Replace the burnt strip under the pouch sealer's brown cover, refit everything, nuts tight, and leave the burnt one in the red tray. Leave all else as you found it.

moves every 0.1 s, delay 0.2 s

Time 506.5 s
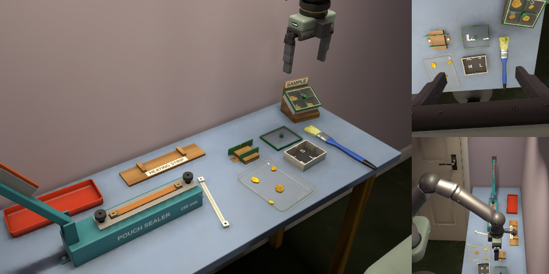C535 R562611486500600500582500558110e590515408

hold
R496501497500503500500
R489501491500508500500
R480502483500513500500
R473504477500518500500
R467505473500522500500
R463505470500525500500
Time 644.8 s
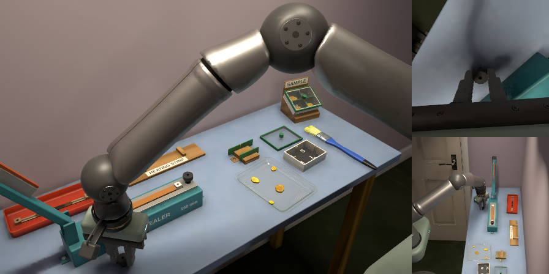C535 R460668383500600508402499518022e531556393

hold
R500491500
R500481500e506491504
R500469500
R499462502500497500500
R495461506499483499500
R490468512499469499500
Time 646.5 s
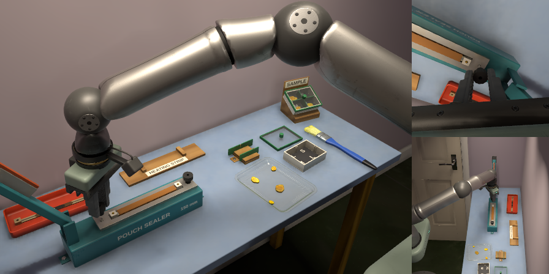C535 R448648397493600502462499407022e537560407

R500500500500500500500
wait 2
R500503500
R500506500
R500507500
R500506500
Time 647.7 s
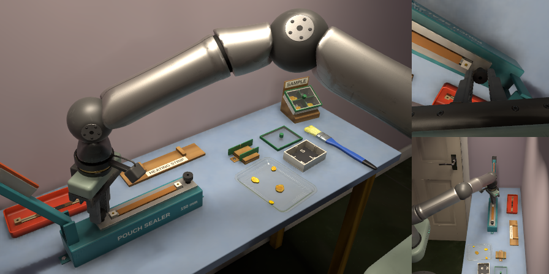C535 R447652398492600502466499406022e536563408

R500501500496549501500
R500501500495555502500
R500501500494557503500
R500501500494558503500
R500501500495559503500
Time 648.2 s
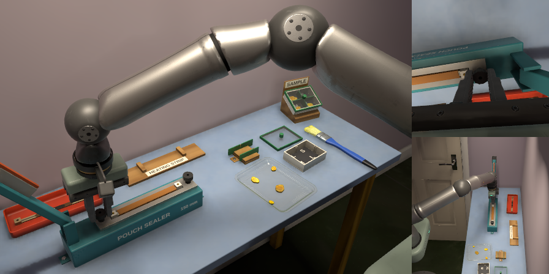C535 R447652398494600504409496459022e535560405

R499501500495558503500
R499501500495558503500
R499501500496558503500e500492492
R499501500496558502500
R499501500496558502500
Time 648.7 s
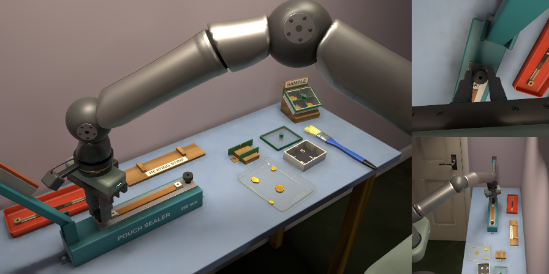C535 R448652398493600502423494564022e533556399

R499501500496558502500
R499501500496558502500
R499500500495558501500
R499500500495558501500
R499500500495558502500
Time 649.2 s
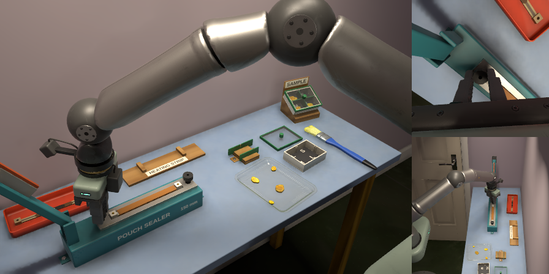C535 R448652398493600503523499597022e532552391

R499500500495558502500
R499500500494558503500
R499500501494558503500
R499500501495558504500
R499500501496558504500
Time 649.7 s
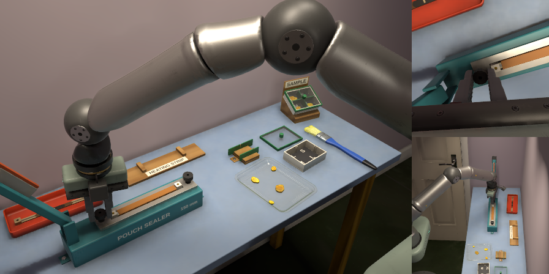C535 R448652398494600503597505523022e529551382

R499500501496558504500e499497489
R500500501496558503500
R500500501496558503500
R500500501497557502500
R500500501497552501500
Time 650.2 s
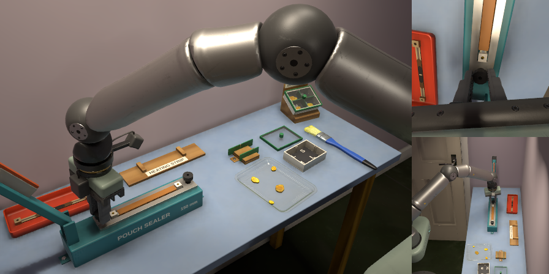C535 R447652398493600501571506430022e528551375

R500500500497542501510
R500500500498524501509
R500500500499508500500
hold
R500501500500497500500
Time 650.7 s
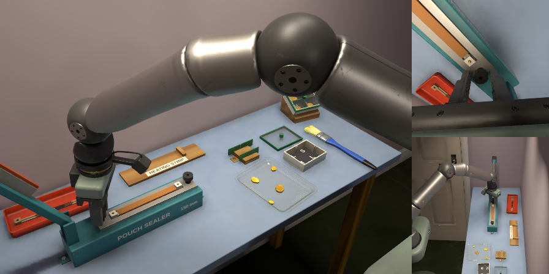C535 R447652398492600502495502400031e527551368

R500500500501482500500
R500500500503465499500
R500500500504452499500
R500500499504445499500
R501500501504443499500
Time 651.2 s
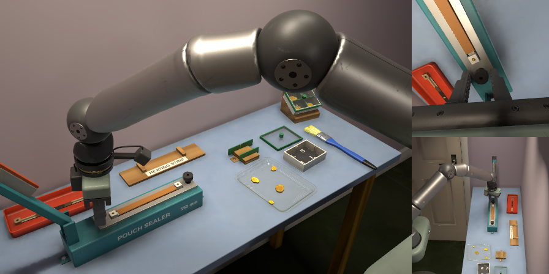C535 R447652398492600502522504403031e527551370

R500500500504442499500
R500500500504442499500
R500499500504442499500e504500519
R500500500504442499500
R500500500504442499500
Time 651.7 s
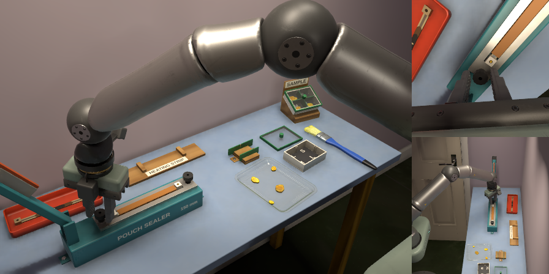C535 R447653398493600502596508474031e529550378

R500500499504442499500
R500500500504442499500
R500501501504443499500
R500500500504442499500
R500500500505442499500
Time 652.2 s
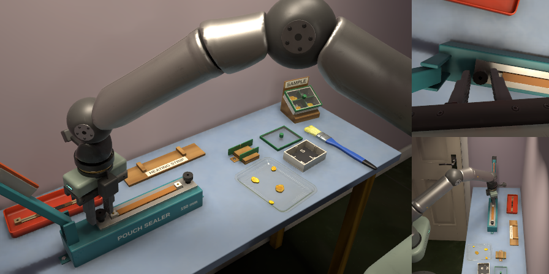C535 R447652398492600502566504575031e531551387

R500500500505442499500
R500500500504442499500
R501500500504442499500e504507517
R501500500504442499500
R500500500504442499500
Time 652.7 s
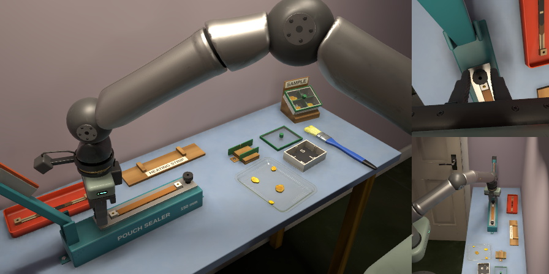C535 R447652398492600502452495587031e533554395

R500500500504442499500
R500500500504442499500
R500500500505442500500
R500501500505442500500
R500500500504443499500
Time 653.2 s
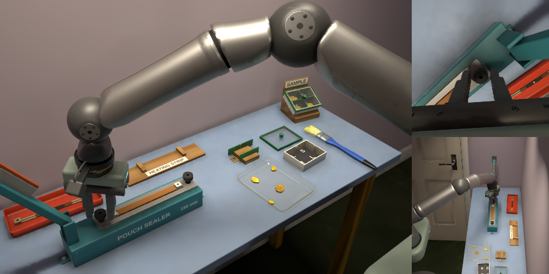C535 R448652398493600502400493495031e535558402

R500500500504444499500e501511511
R500500500504449499500
R500500500503458499480
R500500500502475500500
hold
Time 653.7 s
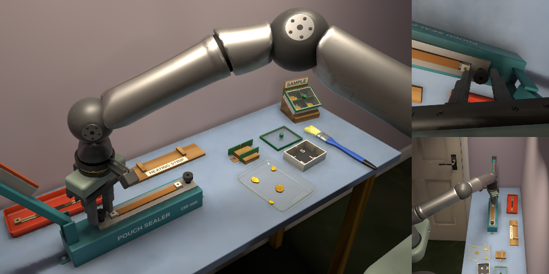C535 R448652398492600502453498412026e536562408

hold
hold
hold
R500501500499518500500
R500501500498536500500
R500501500496548501500e498495494
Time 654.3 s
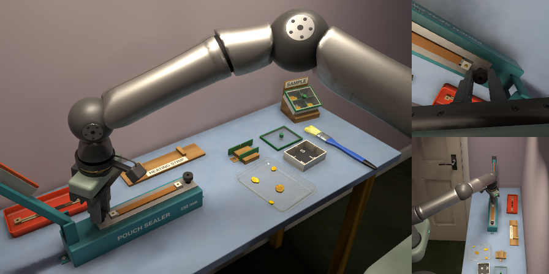C535 R448652398492600501462498407022e537563409

R500501500495555502500
R500501500494558502500
R500501500494558502500
R500501500494558503500
R500501501495559503500
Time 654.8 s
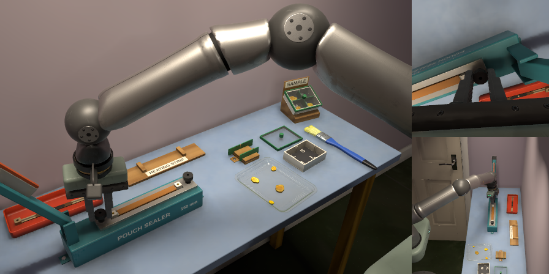C535 R448652398494600504405495469022e535560403

R500501501495559503500e500491493
R500501501496558503500
R500501501496558503500
R501501500496558502500
R501501500496558501500
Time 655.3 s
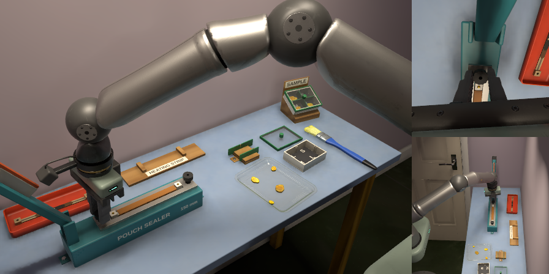C535 R447652398493600502439494579022e533556398

R501501500496559501500
R501501500495558501500
R501501500495558501500
R501500500494558501500e497498490
R500500500494558501500
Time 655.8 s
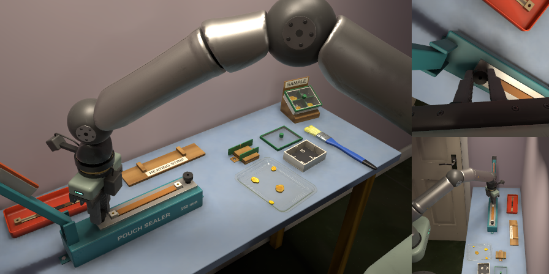C535 R447652398492600503544501590022e532551389

R500500500494558502500
R500500500494558503500
R500500500494559503500
R500500500495559503500
R500500500496558503500
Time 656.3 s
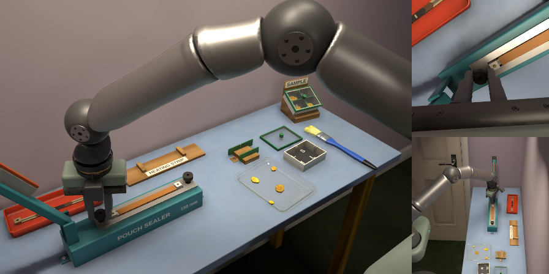C535 R448652398494600503599506512022e529551381

R500500500496558503500
R500500500496558503500
R500500500496557503500
R500500500497551502500
R500500500497542501510e498501491
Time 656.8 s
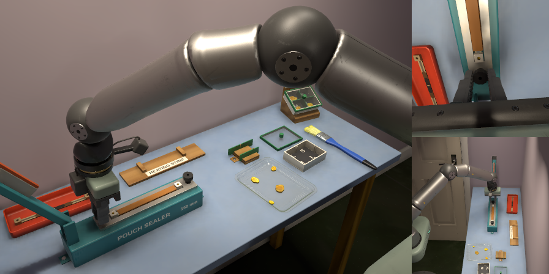C535 R448653398493600501545505411022e527551373

R500500500498525500509
hold
hold
R500500500500497500500
R500500500501482500500
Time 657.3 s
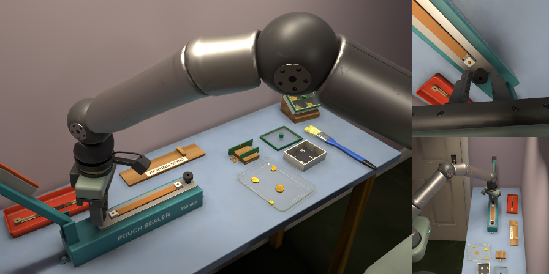C535 R448652398492600502495502400031e527551369

R500500500503465500500
R500500500504452499500
R500500500504445499500
R500500500504443499500
R500500500504442499500
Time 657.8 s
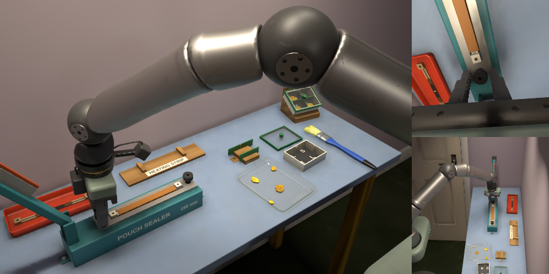C535 R448653398492600502551506414031e527550372

R500500500504442499500
R500500501504442499500
R500500500505442499500
R500500499505442499500e504502518
R500500500504442499500
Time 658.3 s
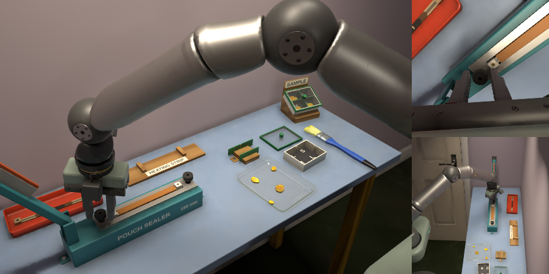C535 R448653398492600502599508507031e529550381

R500500501504443499500
R500500500504442499500
R500500499504442499500
R500500500505442499500
R500500500505442499500
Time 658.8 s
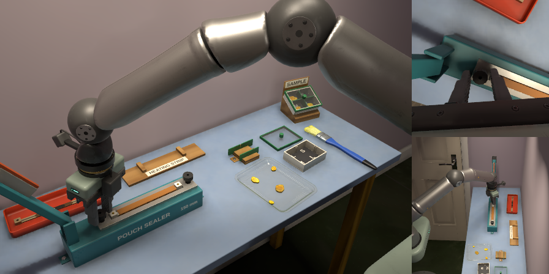C535 R448652398492600502537501593031e532552390

R500500500504443499500
R500500500504442499500
R500500500505442499500
R500500500505442499500
R500501500504442499500
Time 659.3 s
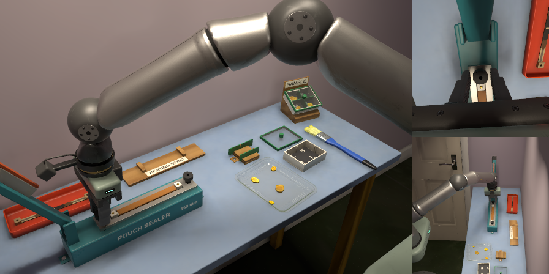C535 R448652398492600502434493575031e534555397

R500501500504442499500e503511515
R500500500505442499500
R500500500505443499500
R500499500504442499500
R500500500504443499500
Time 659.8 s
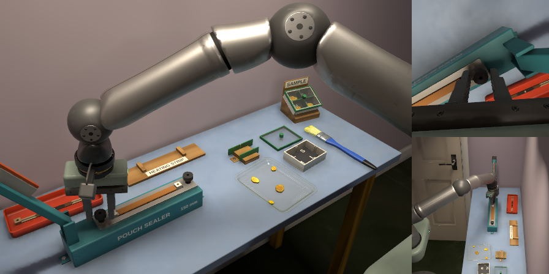C535 R448653398492600502402493484031e535559404

R500500500504449499500
R500500499503458499480
R500500500501475500500
hold
hold
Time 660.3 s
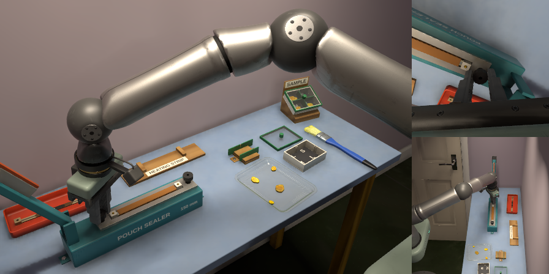C535 R448652398492600502463499407022e536563408

hold
hold
R500501500499518500500
R500501500498537501500e499496496
R500501500496548501500
R500501500494554502500
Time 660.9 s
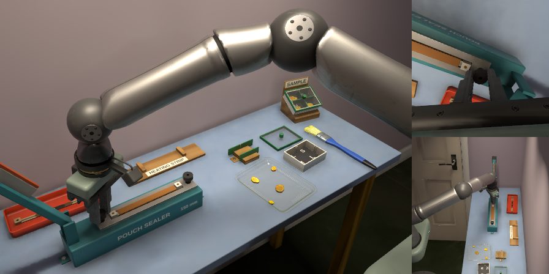C535 R448652398493600503449499414022e536563408

R500501500494558502500
R500501500494558503500
R500501500495558503500
R500501500495559503500
R500501501495559503500e500491493
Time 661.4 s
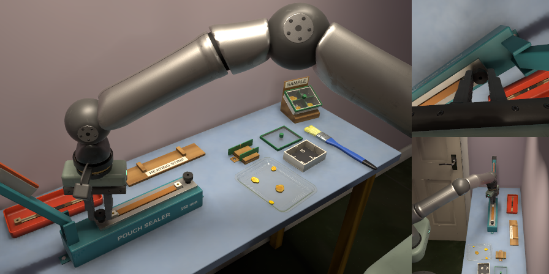C535 R448652398494600503401494491022e534559403

R500501501496558503500
R500501501496558502500
R500501500496558502500
R501501500496558502500
R501501500496558501500
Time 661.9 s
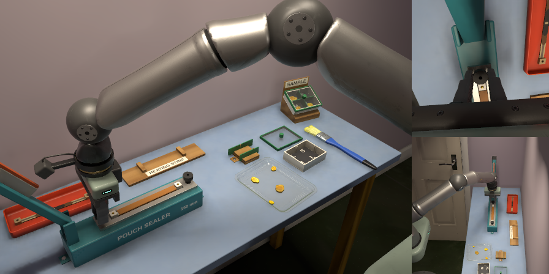C535 R447652398493600502458495591022e533555397

R501501500495558501500
R501501500495558501500e497498490
R500501500494558501500
R500500500494558501500
R500500500494559502500
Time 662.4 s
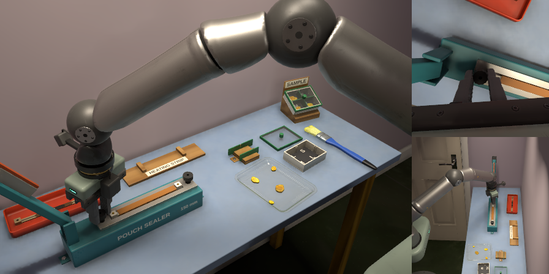C535 R447653398492600504562502578022e531551388

R500500500494559503500
R500500500494558503500
R500500500495558503500
R500500500496558503500
R500500500496558503500
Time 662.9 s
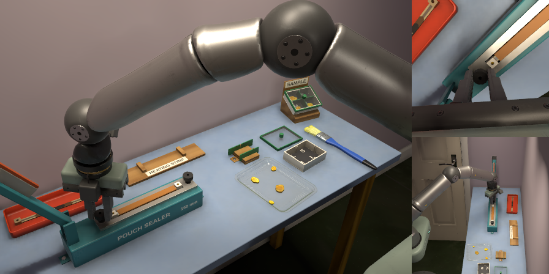C535 R448653398494600502599506490022e529551380

R500500500496558503500
R500500500496557503500
R500500500497551502500
R500500500497542501510
R500500500498525500509
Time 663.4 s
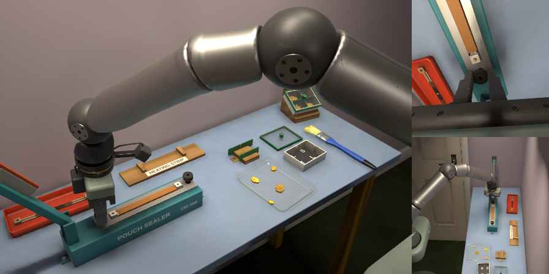C535 R448653398492600502526504403022e527551372

hold
hold
R500501500500497500500
R500501500501482500500
R500500500503465499500
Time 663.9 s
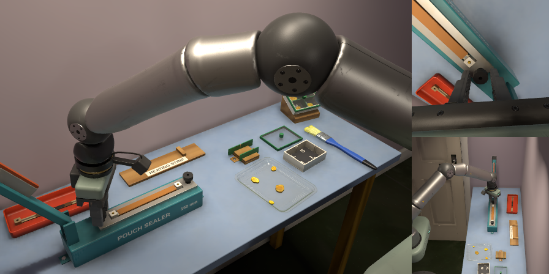C535 R448653398492600502496502400031e526551368

R500499500504453499500
R500500500504445499500e504497518
R500500501504442499500
R500500500504442499500
R500500499504442499500
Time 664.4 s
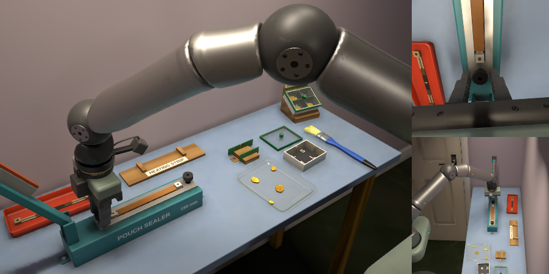C535 R448653398492600502568507427031e528550374

R500499500504442499500
R500500500504442499500
R500500500504442499500
R500500500504442499500
R500500500505442499500
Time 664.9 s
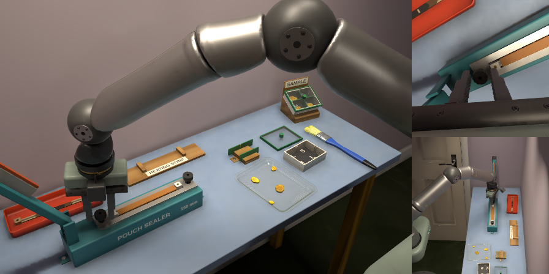C535 R448653398492600502595507529031e530550383

R500501500505442499500
R500500500504442499500e504506518
R500500500504442499500
R500500500504443499500
R500500500504443499500
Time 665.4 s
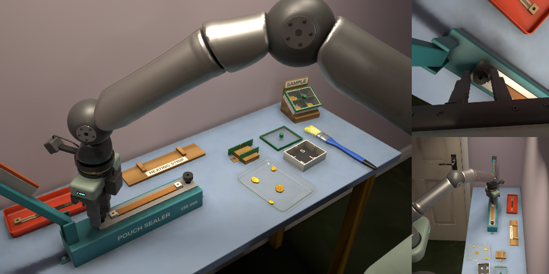C535 R448653398492600502516499599031e532552391

R500500501505442499500
R500500500505442499500
R500500499504442499500
R501500500504442499500
R500500500504442499500e504509514
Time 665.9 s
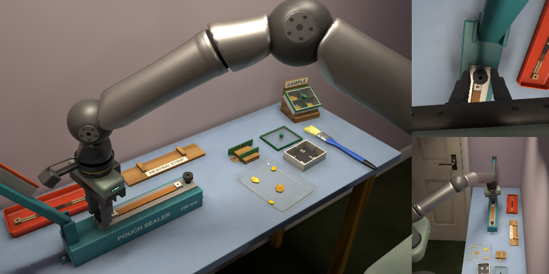C535 R447653398492600502426493567031e534556398

R500500500505442499500
R500501500505442499500
R500500500504442499500
R500500500504443499500
R500500500504449500500
